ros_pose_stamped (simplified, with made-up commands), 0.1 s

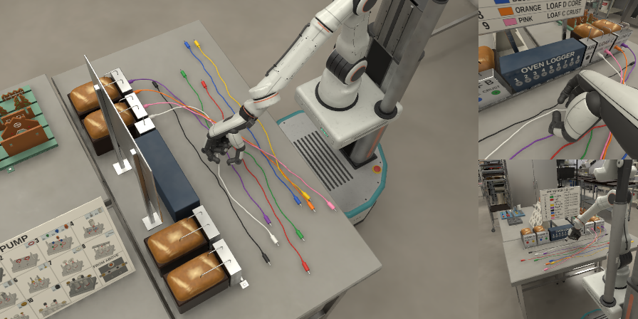R 622 91 64, 24 48 -84, 69 -69 -19, 10, tips 24 44 155, 25 89 157, 9 62 105, -14 57 94, -31 55 85. Base. Camera 1070 840 1583, -29 -42 -86, -86 51 4
pose: {position: {x: 0.6220, y: 0.0908, z: 0.0642}, orientation: {x: -0.897, y: -0.344, z: -0.207, w: 0.187}}
gripper: {position: 0.0098}
thumb: {thumb_x: 0.0244, thumb_y: 0.0444, thumb_z: 0.1549}
index: {index_x: 0.0247, index_y: 0.0891, index_z: 0.1568}
middle: {middle_x: 0.0093, middle_y: 0.0620, middle_z: 0.1053}
ring: {ring_x: -0.0142, ring_y: 0.0569, ring_z: 0.0938}
little: {little_x: -0.0306, little_y: 0.0553, little_z: 0.0847}
base: {forward: 0.0000, left: 0.0000, turn_left: 0.000}

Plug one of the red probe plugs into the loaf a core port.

pose: {position: {x: 0.6130, y: 0.1445, z: 0.0619}, orientation: {x: -0.873, y: -0.403, z: -0.203, w: 0.184}}
gripper: {position: 0.0097}
thumb: {thumb_x: 0.0245, thumb_y: 0.0442, thumb_z: 0.1550}
index: {index_x: 0.0246, index_y: 0.0895, index_z: 0.1568}
middle: {middle_x: 0.0092, middle_y: 0.0621, middle_z: 0.1054}
ring: {ring_x: -0.0143, ring_y: 0.0577, ring_z: 0.0933}
little: {little_x: -0.0303, little_y: 0.0553, little_z: 0.0848}
base: {forward: 0.0002, left: -0.0001, turn_left: 0.000}
